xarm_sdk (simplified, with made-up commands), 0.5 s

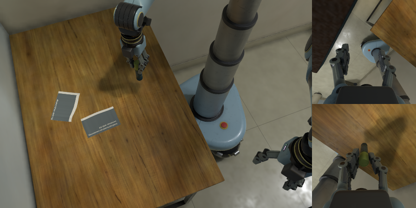R 291 -262 882, 0 5 -100, 0 -100 -5, 23. L 507 220 1009, 2 -9 -100, -18 -98 8, 72. Camera 768 28 1670, -42 -19 -89, -41 91 0
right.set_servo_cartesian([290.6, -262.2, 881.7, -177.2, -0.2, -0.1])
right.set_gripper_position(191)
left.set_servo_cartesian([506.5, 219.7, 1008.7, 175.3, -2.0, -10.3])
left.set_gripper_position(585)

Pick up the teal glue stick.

right.set_servo_cartesian([372.4, -195.6, 935.4, -163.1, -1.5, -2.7])
right.set_gripper_position(3)
left.set_servo_cartesian([520.1, 178.7, 1017.9, 168.0, -9.3, -28.5])
left.set_gripper_position(405)
